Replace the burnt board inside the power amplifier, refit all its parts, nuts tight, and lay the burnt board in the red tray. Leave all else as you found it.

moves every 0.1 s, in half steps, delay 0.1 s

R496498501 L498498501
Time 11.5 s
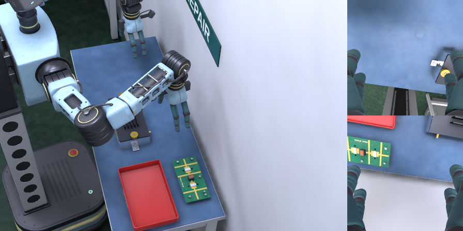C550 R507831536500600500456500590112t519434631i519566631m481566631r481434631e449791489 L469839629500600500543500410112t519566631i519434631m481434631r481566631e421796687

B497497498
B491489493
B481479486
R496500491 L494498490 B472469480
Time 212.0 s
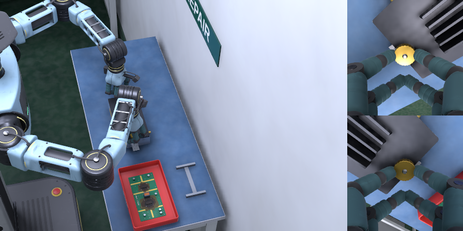C550 R471870539500600500583500444019t517482629i519517630m481505626r481495626e451813465 L456870592500600500461500408019t520517630i519482631m481495626r481504626e405812649

L501498504500528500500i501539475
L501498504498532500500
L499498504498528500500
hold
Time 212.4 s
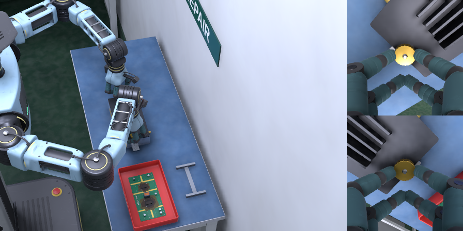C550 R471870539500600500583500444019t517482629i519517630m481505626r481495626e451813465 L457870593500600500450500413019t520517630i519482631m481495626r481504626e405812649

L498498501500510500500t498475488i501539475
Li501539475
Li501539475
Li502539475
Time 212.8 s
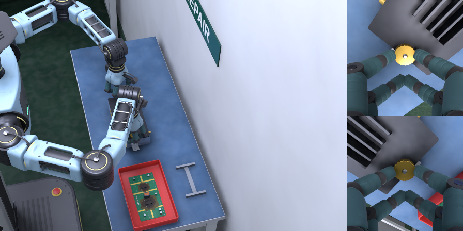C550 R471870539500600500583500444019t517482629i519517630m481505626r481495626e451813465 L457870593500600500444500417019t520517630i519482631m481495626r481504626e404812649

Rt501519492i499470484m500482489r500518489 Lt499481492i501532483m500519489r500482489
Rt500507498i500489496m500494497r500506497 Lt500493498i501512496m500507497r500494497
R498496500t500499500i500501500m500501500r500499500 Lt500501500i500499500m500499500r500501500
Rt500497500i500503500m500503500r500497500 L498496500t500503500i500497500m500497500r500503500
R498494500t500495500i500504500m500504500r500496500 L498494500t500504500i500495500m500495500r500504500
R498488500t501493501i500506500m500513503r500487503 L498488500t499508500i500493499m500488502r500513502
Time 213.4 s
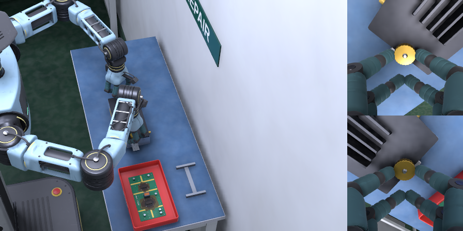C550 R471870539500600500583500443024t517479630i519520631m481507626r481493626e451813465 L457870593500600500444500417025t520520630i519479631m481492627r481507626e404812649

R498476500m500514504r500485504 L498476501i500495500m500486504r500515504
R498456493t501498501m500513504r500487504 L495456505t499503501i500498500m500487504r500514504
R498434483t501496500i500506500m500513502r500487502 L489434512t500504501i500495500m500487502r500514503
R496416464t500485500i500517500m500522501r500479501 L477416527t500515500i500484500m500479501r500522501e474462521
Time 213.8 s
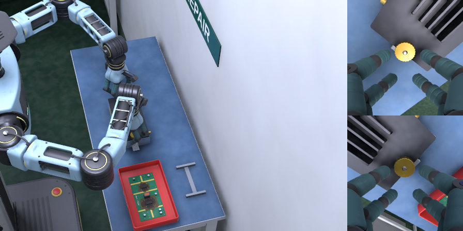C550 R471867539500600500582500443036t518473631i519525631m481520630r481480630e451812465 L456867593500600500443500418037t519527631i519474631m481479630r481520630e404811649

R495404443t500484500r500481500 L465404543t500515500i500484500m500481501r500519501
R495400427t500489500i500512500m500514500r500486500 L453400557t500511500m500486500
R493406418 L447406565
R493422418 L450422564
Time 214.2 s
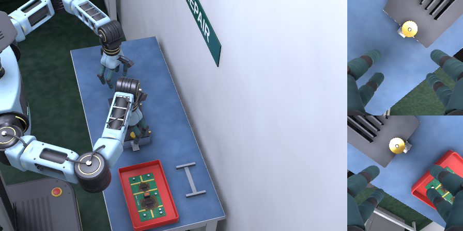C550 R471852531500600501582500443066t518458631i519540631m481540631r481460631e448807458 L452852599500600500443500418066t519541631i519459631m481460632r481540631e398805654

R495444427 L455444559
R496474450 L468474540
R498500473 L482500522
R498510489e496498493 L492510508
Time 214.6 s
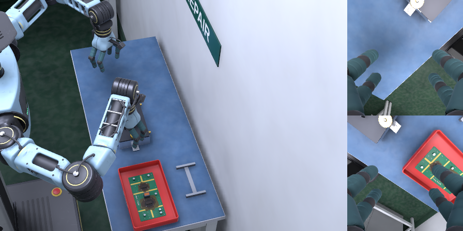C550 R470842520500600501582500443069t518457631i519542631m481543631r481457631e443804449 L445842609500600499443500418069t519543631i519458631m481457631r481542631e389803659

hold
hold
hold
hold
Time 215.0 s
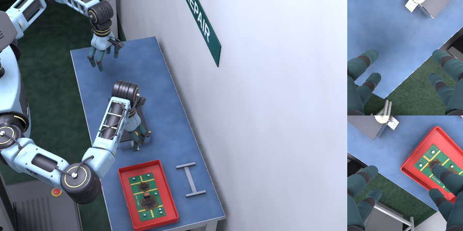C550 R470843518500600500582500443069t518457631i519542631m481543631r481457631e443804448 L444843610500600500443500418069t519543631i519458631m481457631r481542631e388803660

hold
hold
hold
L500500500
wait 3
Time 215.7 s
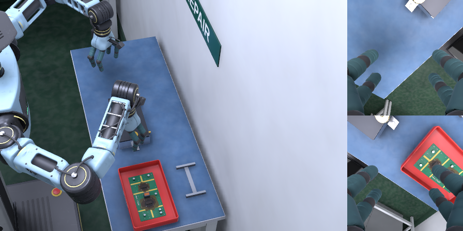C550 R470843518500600500582500443069t518457631i519542631m481543631r481457631e443804448 L444844610500600500443500418069t519543631i519458631m481457631r481542631e388803660

hold
hold
hold
hold
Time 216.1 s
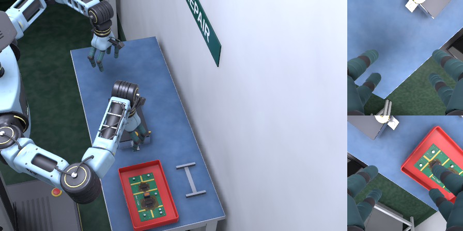C550 R470843518500600500582500443069t518457631i519542631m481543631r481457631e443804448 L444844610500600500443500418069t519543631i519458631m481457631r481542631e389803660

hold
hold
hold
hold
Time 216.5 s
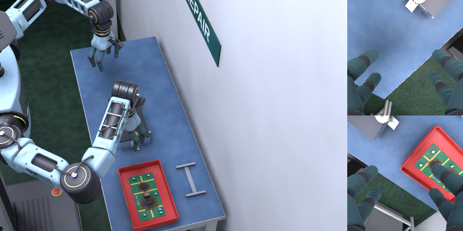C550 R470843518500600500582500443069t518457631i519542631m481543631r481457631e443804448 L444844610500600500443500418069t519543631i519458631m481457631r481542631e389803660

done
